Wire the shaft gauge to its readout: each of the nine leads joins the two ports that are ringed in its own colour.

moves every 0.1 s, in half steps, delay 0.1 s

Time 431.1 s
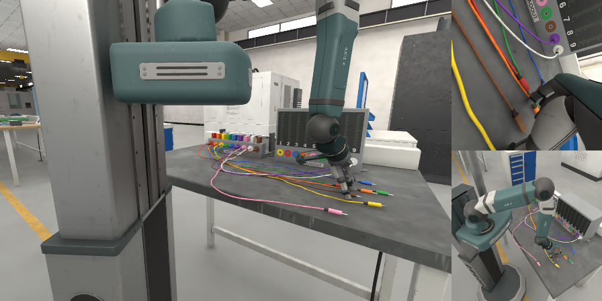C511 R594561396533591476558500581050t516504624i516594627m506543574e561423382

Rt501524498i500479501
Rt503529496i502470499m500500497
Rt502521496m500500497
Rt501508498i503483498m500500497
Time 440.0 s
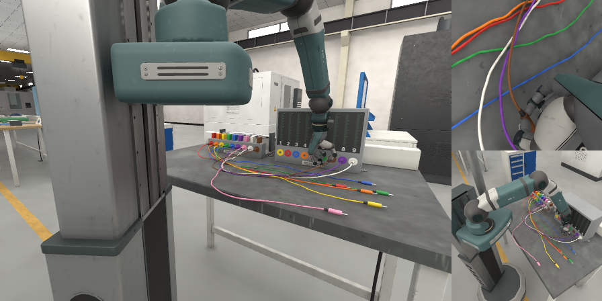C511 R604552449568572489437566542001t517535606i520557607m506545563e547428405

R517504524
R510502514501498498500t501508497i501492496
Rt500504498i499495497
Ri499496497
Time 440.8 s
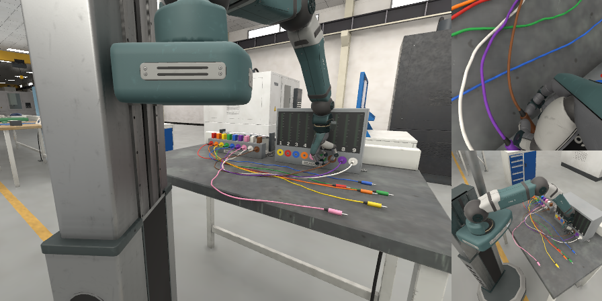C511 R608554455569572490436566540001t517535606i519557607m506545563e547434406

R502498504
R502500504
R502502504
R504500505
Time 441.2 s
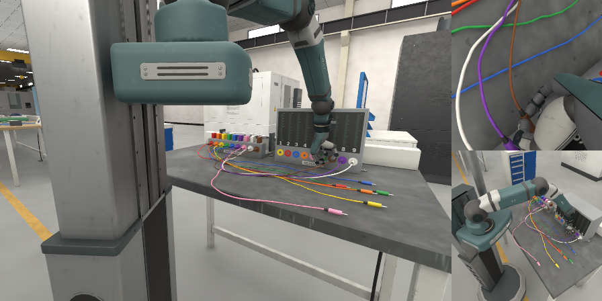C511 R609553456568572490437566541001t518535607i519557607m506545563e547435407

R504500505
R502500504
hold
R502498501
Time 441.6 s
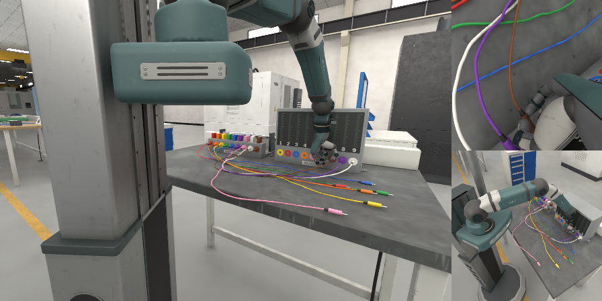C511 R609554457568572490437566541001t518535607i519557607m506545563e547437407

hold
hold
hold
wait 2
Rt500505498i501494497
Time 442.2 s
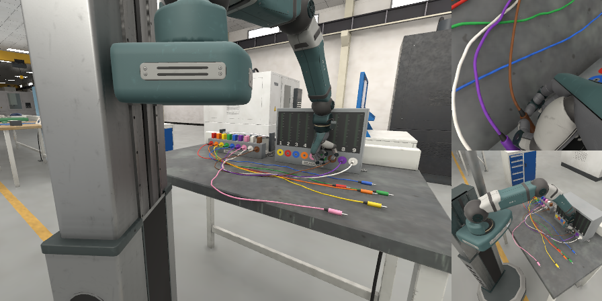C511 R610553457568572490437566541001t518535607i519557607m506545563e547437407

Rt501509496i502491495m500500501
Rt501512494i502489493
hold
Ri502488493m500500499
R502498501
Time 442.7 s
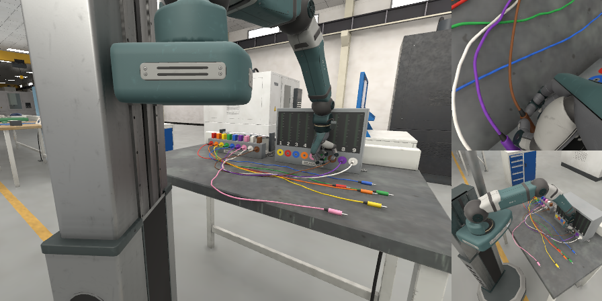C511 R610554457568572490437566541001t518535606i518557607m506545564e547437407

R503498502
R503500502
R504500505t501513493i500488492
R505500506t501516491i500486490
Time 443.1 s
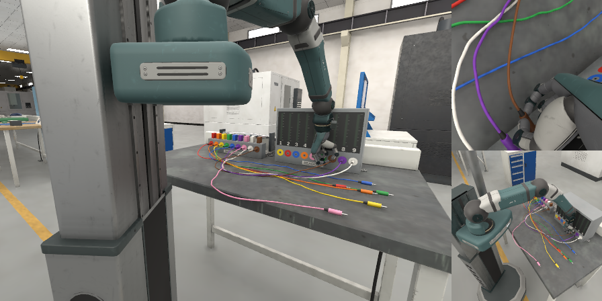C511 R610553457568572490437566541000t518535606i521556607m506545563e548437407

R505500506t501518489i501483488
R505498506t502520487i503481486
R504498505501500498500t503522485i504479484
Rt503524484i504477482
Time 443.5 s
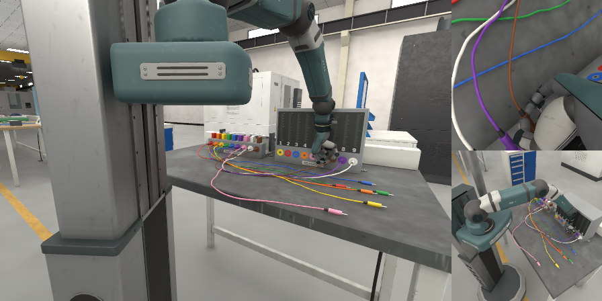C511 R611553458568572490436566541000t518536606i520557607m506545563e548438407

hold
hold
R505496506
R508496510
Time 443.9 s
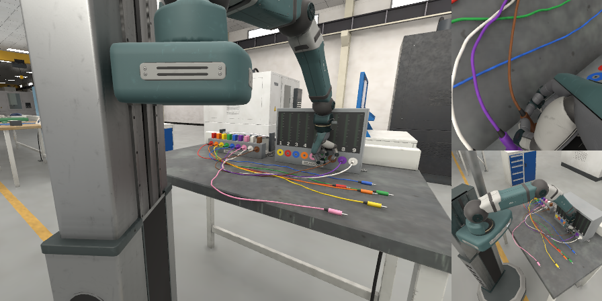C511 R611554458568572490437566541000t518536606i519557608m506545563e548438407

R509496511
R510496514
R511494515
R511494515
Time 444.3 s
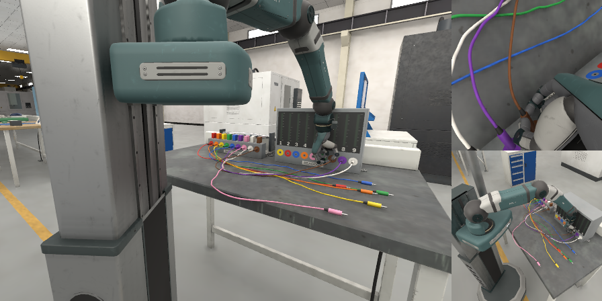C511 R612554459568572490436566541000t518537606i519557608m506545563e548440407

R511492515
R513490516t503523483i505477483
R515492513
R516494511
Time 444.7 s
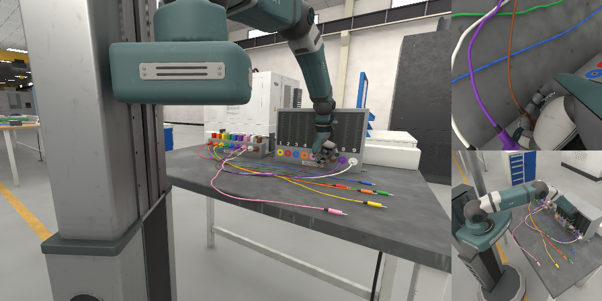C511 R612553459568573490436566540000t520537605i519557608m506545563e548441407

R512496514
R510498514
R509496516
R506494516t500517489i504482487
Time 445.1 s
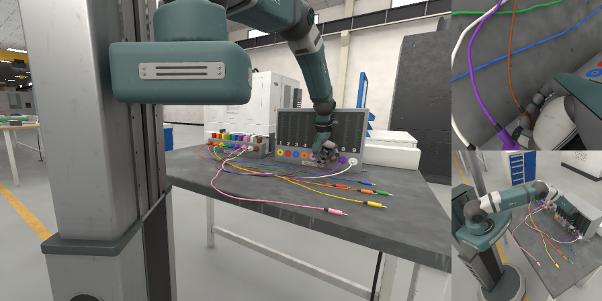C511 R612554460568572490436566541000t521538605i519557608m506545563e548441407

R503496509t500506497i501493497
R499498502t500499500i500501500
R497498500t500497500i500503500
R498500499t500496500i500505500
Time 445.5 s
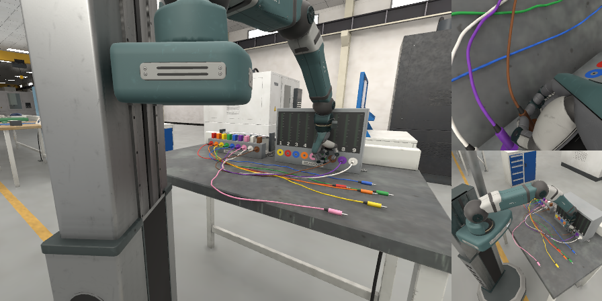C511 R612553460569572491437566541001t521536605i518558609m506545563e548440407

R498500496t498492500i499508499m500499505
Rt496491501i499506499m500499506
Rt497496501m500500506
Rm500500506
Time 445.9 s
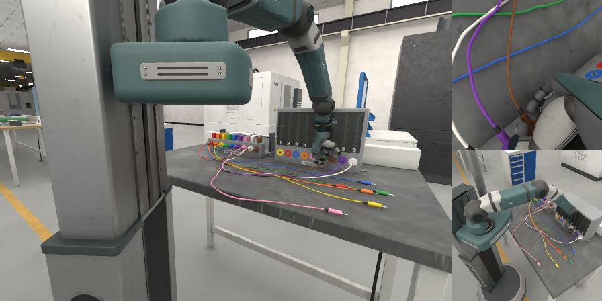C511 R611553460569572490437566541013t519527606i518566607m506544567e548439407

R500500500m500500505
Ri500499500m500499504
R498498499
R485486497
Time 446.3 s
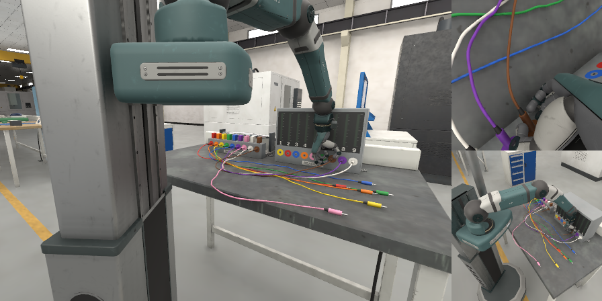C511 R611553459569572490437566541012t518528606i518566607m506543573e548439407

R472474495500498500500m500500501
R461466483500496500500
R458464469500500500500
R463466455503508500500
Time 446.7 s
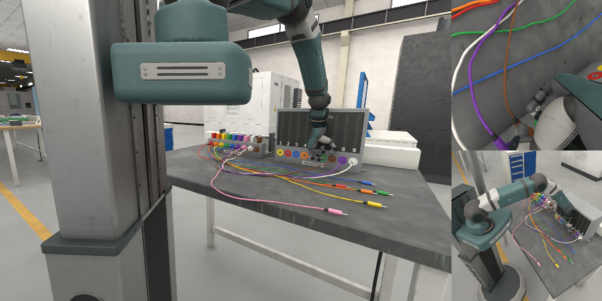C511 R605547457569572492436566540011t518528606i518565607m506543574e545431407

R470472445506518499500
R488484448508526499500
R502494455511530498500
R510502461514532498500
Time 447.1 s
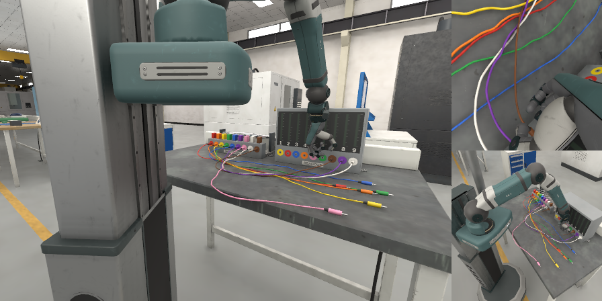C511 R600543446568572486444564553011t518528606i518565607m506543574e543417403

R515504464514532498500
R514504466514532498500
R512504465514532498500
R512504465516532499500
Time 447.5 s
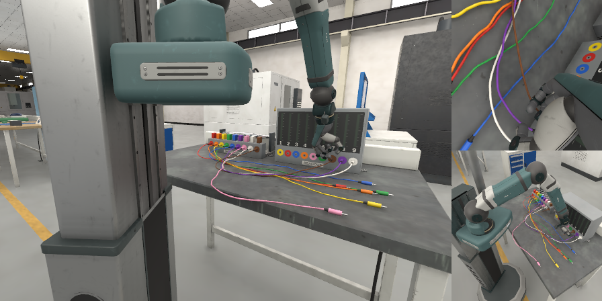C511 R603543438565573477461558572011t518528606i518565607m506543574e546414399

R515504464516532499500
R515504464516532499500
R512504465517530497500
R512506465517530497500
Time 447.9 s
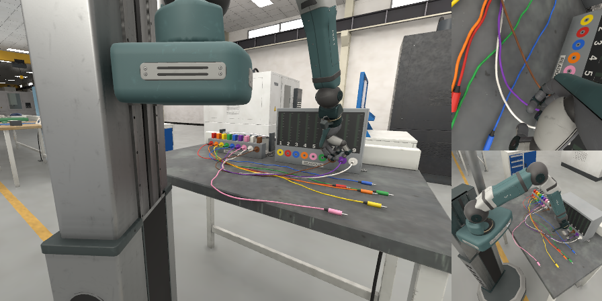C511 R606544430559575471481548585011t518528606i518565607m506543574e548413395

R514504463516530499500
R514504463517532500500
R514504463518532498500
R514506463518530498500
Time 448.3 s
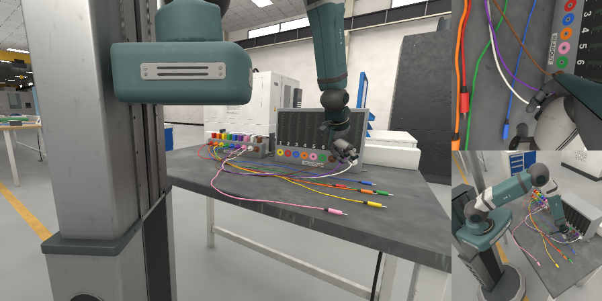C511 R608546422552579467503536593011t518528606i518565607m506543574e551413391

R512506465518530498500
R515504464518528498500
R514506463518528498500
R515508461519530497500
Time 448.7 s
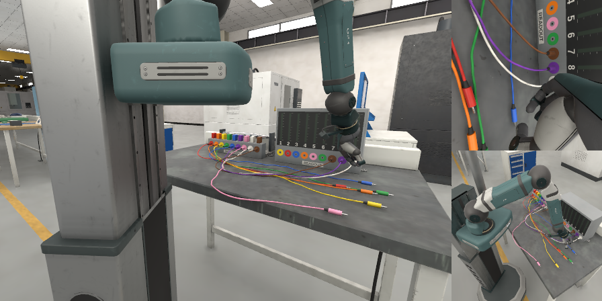C511 R611547414546583467525523594011t518528606i518565607m506543574e554413387

R515510461519528497500
R514514459518528498500
R514520456516526499500
R514522459514524498500
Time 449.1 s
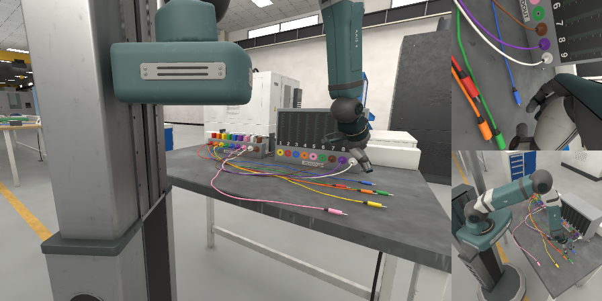C511 R614550406540587470546509588011t518528606i518565607m506543574e557416382

R515522461512520496500
R510520468509516497500
R508514479506512499500
R504506488503506500500
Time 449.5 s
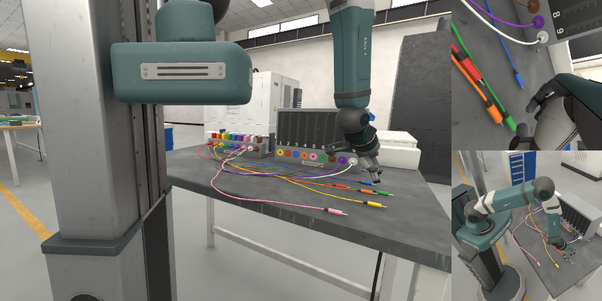C511 R616555399537589473558501581011t518528606i518565607m506543574e561420378

hold
hold
hold
R507516500
R512532501500502500500
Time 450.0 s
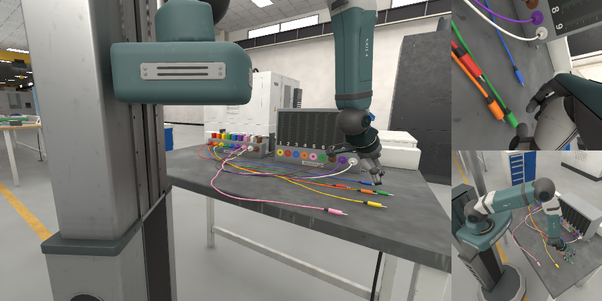C511 R617555398537589473559500581011t518528606i518565607m506543574e562421378

R509538501
R506536502
R504528501500500500500
R500520500t500505500i501495500
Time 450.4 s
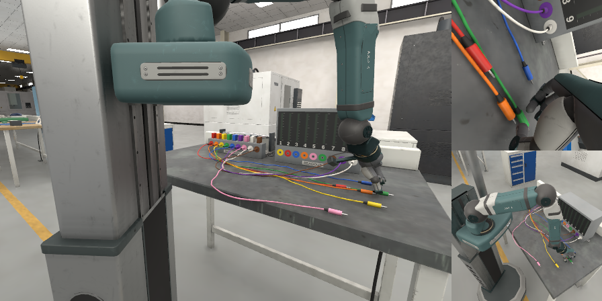C511 R619563398537589473560500580011t518528606i518565607m506543574e564429378

R500510500
R497506500
Ri500496501
Ri500496501
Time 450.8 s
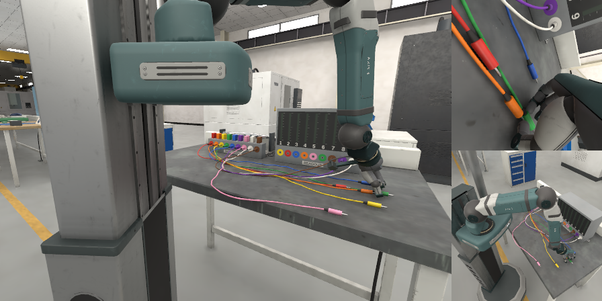C511 R619565398537589473560500580005t517532606i518561607m506543574e565431378

Rt500502500
Rt500500499i500499500
Rt501504498i501497498m500500498
Rt501507496i501493496m500500497
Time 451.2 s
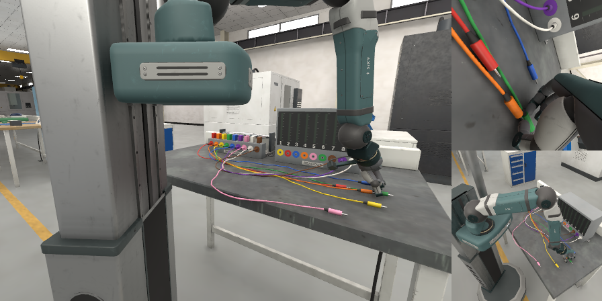C511 R619565398537589473560500580003t517533606i518559607m506543574e565431378

Rm500500497
Rt501508497i501492498m500500497
Rm500500497
Rm500500497
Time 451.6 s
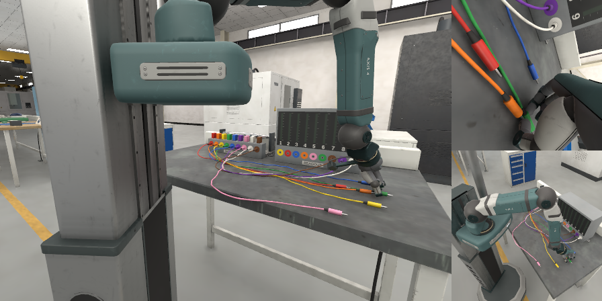C511 R619565398537589473560500580001t517535605i519558606m506543571e565431378

R498494496t501509496i501491496m500500497
R498482496i502491496m500500497
R501474498t501508496i501493496m500500497
R500476500t501505497i501495498m500500497
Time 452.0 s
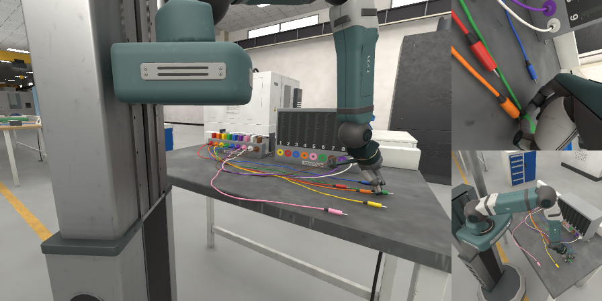C511 R619563398536589473560500580000t517535606i519557607m506543567e564429378

Rt501504498i501496499
R500496500m500501498
hold
Rm500501499
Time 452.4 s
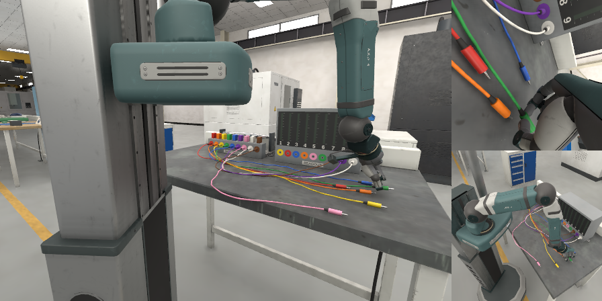C511 R619560398536589473560500580001t518535606i519557608m506544564e564426378

R500496500
R498480499
R489462495
R461462483
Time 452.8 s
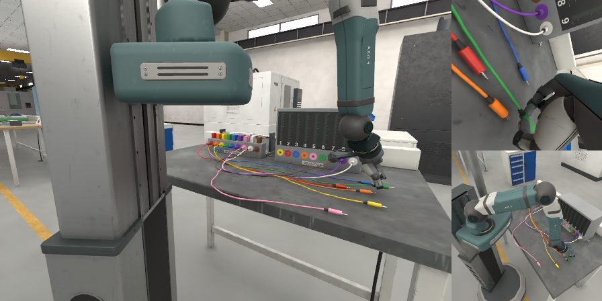C511 R619558398537589473560500580001t518535606i519557608m506545563e563424378

R433472473497498500500
R424482479492488501500i500496498
R427490493483480503500t501506498i500495497
R442496503481474503500t501507497i501494496
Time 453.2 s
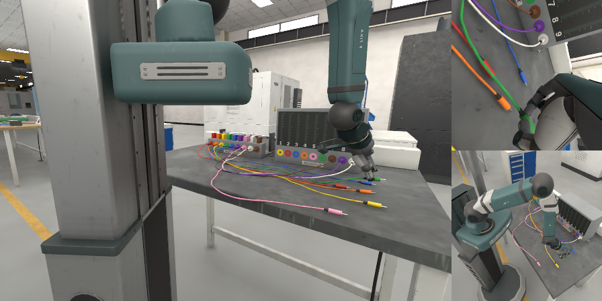C511 R607551394538588471557503582001t518535606i519557608m506545563e560415377

R453498511478472504500t501506497i501495497
R463496515479470505500t501504498i501497498
R464496516481472503500
R464496516482470502500
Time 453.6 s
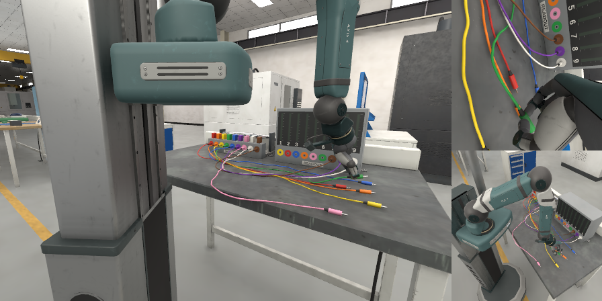C511 R596550395542584466538517591001t518535606i519557607m506545563e556411381

R464496516482470502500
R464496516483470503500
R464496516483470503500
R464496516483470503500
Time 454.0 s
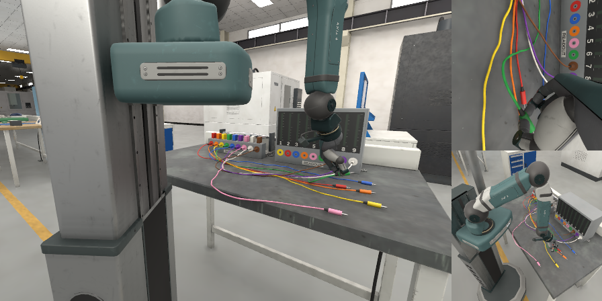C511 R588549399549580465516531594001t518535606i519557607m506545563e552409384

R466498518483470503500
R471498521483470503500
R476496527484468501500
R484494537484468501500
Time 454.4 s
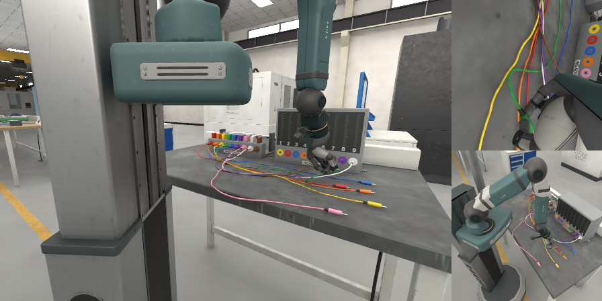C511 R581548402556576467494543590001t518535606i519557607m506545563e548407388

R492494546486468502500
R501496554486468502500
R507496563487468501500i500496498
R515494574487468501500t500506497i500495497
